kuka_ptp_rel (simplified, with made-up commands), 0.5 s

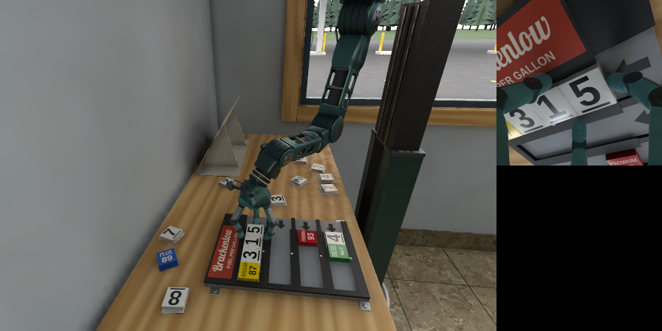R joints -54 14 83 -14 -55 -151, 367 370 36, 0 12 -99, -86 -50 -6, 69, tips 0 -43 153, 38 22 153, -37 21 153. Torso joints 812. Base. Camera 300 976 573, 12 -88 -47, -99 -13 -1

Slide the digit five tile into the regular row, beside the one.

PTP_REL {A1 3.12, A2 -1.35, A3 8.19, A4 -3.62, A5 -9.76, A6 5.49}
GRIP(96.0)
SET_thumb({thumb_x 0.0, thumb_y -15.1, thumb_z 0.0})
SET_index({index_x 14.3, index_y 8.4, index_z 0.1})
SET_middle({middle_x -12.2, middle_y 7.0, middle_z 0.0})
